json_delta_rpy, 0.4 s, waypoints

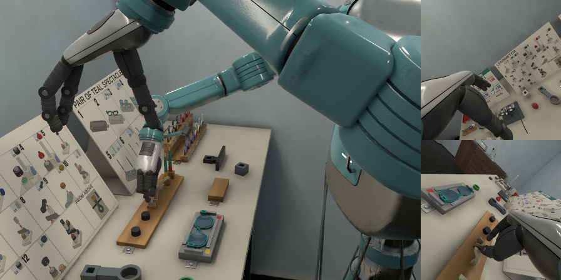R 567 -127 807, 2 7 -100, 17 98 7, 6, tips 15 32 124, 15 62 125, 6 44 75. L 529 294 1177, 0 0 -100, -100 0 0, 96, tips 15 12 123, 21 -106 124, 4 -106 125. Base. Camera 383 766 1361, 3 -91 -41, -100 -4 1

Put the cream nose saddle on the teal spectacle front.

{"right": {"position": {"x": -1.0, "y": 1.1, "z": -13.6}, "rotation": {"roll": 0.0, "pitch": 0.0, "yaw": 0.5}, "thumb": {"thumb_x": 0.1, "thumb_y": -0.2, "thumb_z": 0.0}, "index": {"index_x": 0.6, "index_y": 0.6, "index_z": -0.2}, "middle": {"middle_x": -0.3, "middle_y": -0.1, "middle_z": 0.1}}, "left": {"position": {"x": 0.1, "y": 0.1, "z": -0.1}}, "base": {"forward": 0.2, "left": 0.1, "turn_left": 0.0}}
